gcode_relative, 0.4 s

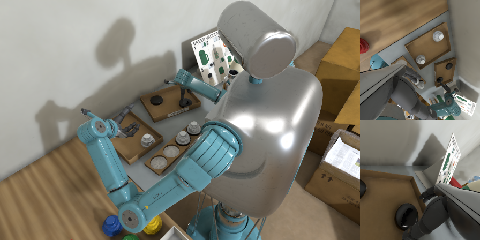R 478 -320 916, 5 1 -100, 17 -99 0, 87, tips 16 -4 124, 21 98 126, 4 98 125. L 432 126 1136, 6 -100 0, -1 0 100, 86, tips 15 4 124, 21 -97 125, 4 -97 126. Base. Camera -115 601 1796, 41 -59 -70, -83 -56 -1

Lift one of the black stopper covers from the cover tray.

T1 G91 G1 X5.0 Y-0.7 Z-38.2 A0.0 B0.0 C0.0 S87.3
